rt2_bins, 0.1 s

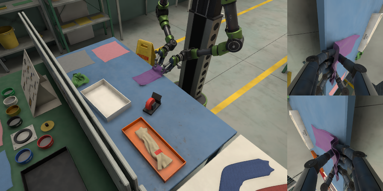R 348 -37 36, 73 23 -64, -66 0 -75, 0, tips 0 -8 147, 12 9 148, -12 8 148. L 348 50 36, 73 -23 -64, 66 0 75, 0, tips 0 9 147, 12 -7 148, -12 -6 147. Base. Camera 1140 888 944, -40 -57 -72, -80 60 -3

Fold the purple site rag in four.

0 133 128 132 128 137 128 254 128 129 127 128 127 127 128 127 128 132 128 132 128 138 128 255 128 128 128 128 128 128 128 128 128 128 128 128
